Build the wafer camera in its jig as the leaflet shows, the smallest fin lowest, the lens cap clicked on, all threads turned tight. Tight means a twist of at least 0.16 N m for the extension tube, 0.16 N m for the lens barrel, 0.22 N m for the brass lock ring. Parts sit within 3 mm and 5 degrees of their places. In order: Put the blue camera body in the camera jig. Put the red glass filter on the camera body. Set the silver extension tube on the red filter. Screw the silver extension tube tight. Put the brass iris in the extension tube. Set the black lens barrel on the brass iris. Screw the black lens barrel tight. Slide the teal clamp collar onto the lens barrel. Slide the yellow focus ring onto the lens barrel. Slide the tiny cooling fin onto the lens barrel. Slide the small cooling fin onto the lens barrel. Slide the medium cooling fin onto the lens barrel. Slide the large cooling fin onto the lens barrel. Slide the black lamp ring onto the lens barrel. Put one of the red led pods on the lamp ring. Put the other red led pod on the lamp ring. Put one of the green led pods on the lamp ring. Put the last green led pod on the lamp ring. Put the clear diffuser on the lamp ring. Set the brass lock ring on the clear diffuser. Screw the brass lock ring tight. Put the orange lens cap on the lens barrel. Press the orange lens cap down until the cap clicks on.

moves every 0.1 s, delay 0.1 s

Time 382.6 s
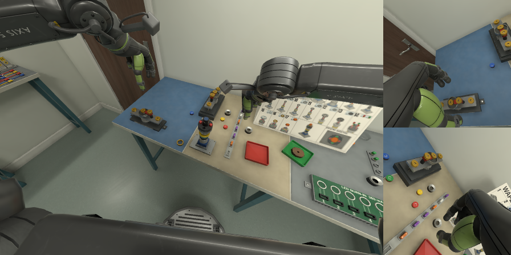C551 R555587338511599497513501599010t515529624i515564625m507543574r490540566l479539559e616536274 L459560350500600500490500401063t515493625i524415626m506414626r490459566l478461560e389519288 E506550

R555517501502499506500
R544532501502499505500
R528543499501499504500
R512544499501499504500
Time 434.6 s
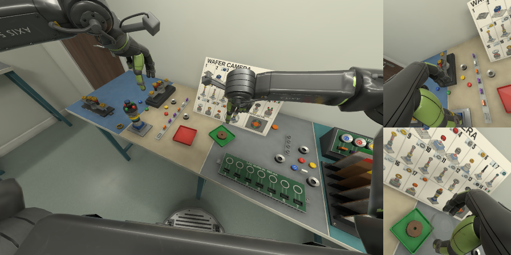C551 R539595343500600500559500581053t515513624i524580625m506581625r490542556l478542551e595538294 L459560350500600500490500401063t515493625i524415626m506414626r490459566l478461560e390519288 E506550

B501509500
B503519500
Rt500515499m500492499r500501499 B505529500
R495499500500500499500 B506539501
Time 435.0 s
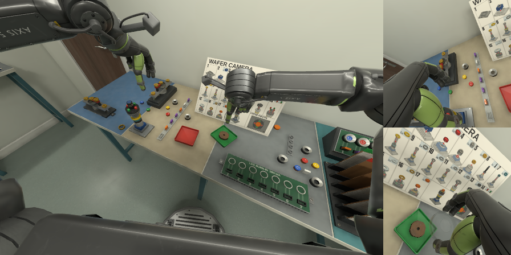C551 R538595343499600500559501581053t515513624i524580625m506581625r490542556l478542551e595538295 L459559350500600500490500401063t515493625i524415626m506414626r490459566l478461560e389519288 E506550

R495499500 B507546501
B508552500
B508556500
B509558500
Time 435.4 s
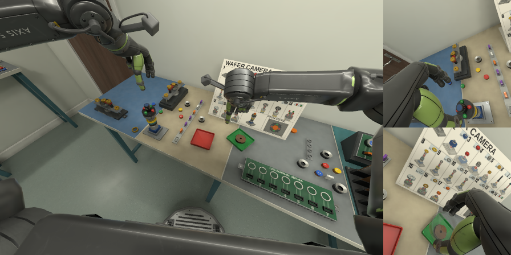C551 R539595343500600500559500581053t515513625i524580625m506581625r490543556l478542551e595538294 L459560350500600500490500401063t515493625i524415626m506414626r490459566l478461560e389519288 E506550

B509559501
B509559501
L500499499 B508556501
B508552500
